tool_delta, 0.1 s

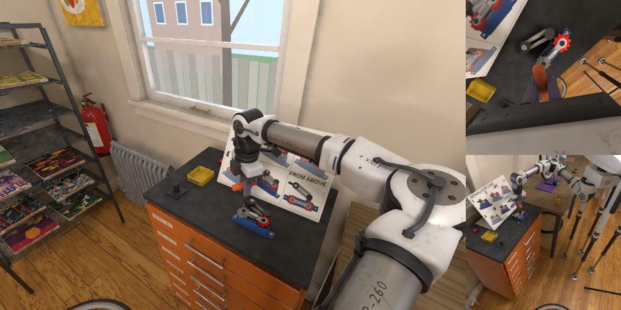R 38 448 492, 0 100 1, 38 1 -92, 15. Base. Head -8 33. Camera 594, 0 55 84, 100 0 0

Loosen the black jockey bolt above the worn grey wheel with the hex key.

R500499501500500464485 B500500500
